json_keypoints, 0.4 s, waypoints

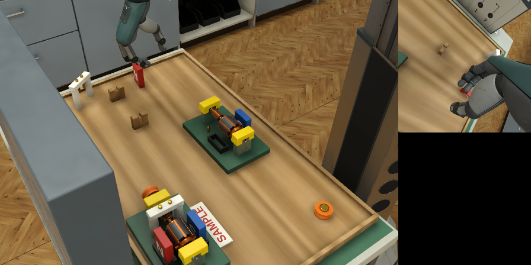R 536 -38 128, -47 -14 -87, 85 17 -49, 34, tips 15 22 125, 24 71 126, 6 71 125. Base. Camera 630 792 665, -17 -71 -69, -97 24 -1
{"arm": {"points": [593.0, -20.9, 232.3, 513.3, -42.9, 141.2, 558.9, -33.7, 114.8], "thumb": [14.6, 22.3, 124.6], "index": [24.1, 70.8, 125.6], "middle": [6.1, 70.8, 125.4]}, "base": [0.0, 0.0, 0.000]}

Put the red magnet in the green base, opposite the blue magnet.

{"arm": {"points": [644.7, -74.9, 214.4, 553.6, -94.7, 134.2, 595.5, -85.6, 102.3], "thumb": [14.8, 22.2, 124.6], "index": [24.0, 70.5, 125.5], "middle": [6.0, 70.8, 125.4]}, "base": [-0.2, 0.0, 0.000]}
